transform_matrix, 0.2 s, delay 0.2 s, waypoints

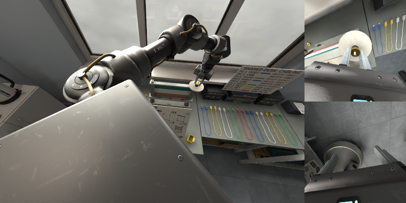R 59 -401 654, 0 0 -100, -71 -71 0, 110. L 668 293 1059, -1 0 -100, 25 -97 0, 25. Base. Head 55 57. Camera 90 58 1608, 32 45 -83, 82 -58 0
right matrix: 0.707 -0.707 -0.004 0.059 -0.707 -0.707 -0.003 -0.401 -0.001 0.005 -1.000 0.654; gripper: 0.110
left matrix: 0.968 0.252 -0.006 0.668 0.252 -0.968 0.001 0.293 -0.006 -0.003 -1.000 1.059; gripper: 0.025
base: 0.000 0.000 0.000
head: 0.958 0.988

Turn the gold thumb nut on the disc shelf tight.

right matrix: 0.711 -0.703 -0.005 0.059 -0.703 -0.711 -0.004 -0.402 -0.001 0.006 -1.000 0.654
left matrix: 0.819 -0.574 -0.001 0.669 -0.574 -0.819 0.002 0.293 -0.002 -0.001 -1.000 1.060; gripper: 0.000
